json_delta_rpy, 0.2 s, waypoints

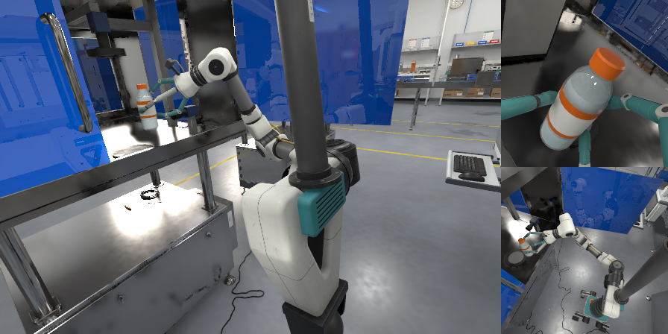R 680 -72 659, 78 46 -42, 51 -86 1, 54, tips 0 -43 199, 23 14 198, -25 15 198. Base. Camera -147 355 771, 62 -69 -38, -76 -64 -7

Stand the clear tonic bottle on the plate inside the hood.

{"arm": {"position": {"x": 63.8, "y": 12.8, "z": -19.6}, "rotation": {"roll": -0.4, "pitch": -0.2, "yaw": -5.2}, "grip": 0.22, "thumb": {"thumb_x": 0.0, "thumb_y": 32.2, "thumb_z": -6.4}, "index": {"index_x": -2.5, "index_y": -20.3, "index_z": -4.1}, "middle": {"middle_x": 9.4, "middle_y": -23.8, "middle_z": -6.1}}, "base": {"forward": 0.0, "left": -0.2, "turn_left": 0.0}}
